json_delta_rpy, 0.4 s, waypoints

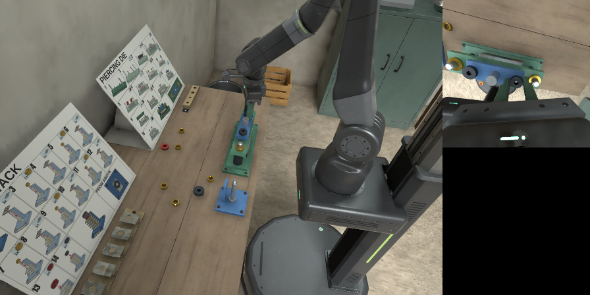R 365 -182 127, 0 0 -100, 23 -97 0, 27. Base. Camera 381 665 775, 6 -71 -70, -99 -14 6

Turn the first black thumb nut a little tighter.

{"arm": {"position": {"x": 0.6, "y": -0.4, "z": 0.6}, "rotation": {"roll": 0.0, "pitch": 0.1, "yaw": -19.6}, "grip": 0.38}, "base": {"forward": -0.1, "left": 0.1, "turn_left": 0.0}}
